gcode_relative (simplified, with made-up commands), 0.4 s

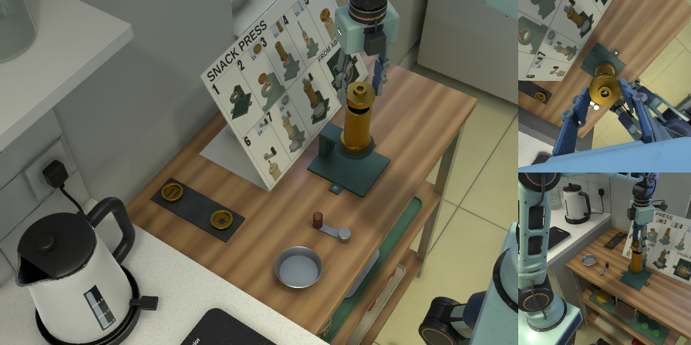R 437 -199 242, 0 0 -100, -72 -69 0, 58. Base. Camera 155 686 1176, 31 -53 -79, -89 -45 -5

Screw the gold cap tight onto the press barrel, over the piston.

G91 G1 X0.2 Y-0.5 Z-10.1 A0.0 B0.0 C0.0 S48.4
